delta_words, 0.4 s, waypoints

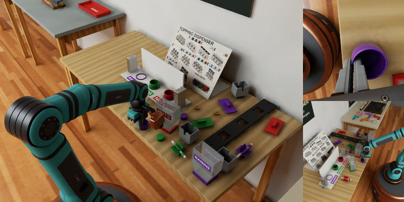R -93 972 973, -1 100 0, 65 0 76, 4. Base. Camera 1000, -2 64 77, 100 4 0

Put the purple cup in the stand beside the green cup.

R up 22 away 1 tipaway 0 close 4 B500500500
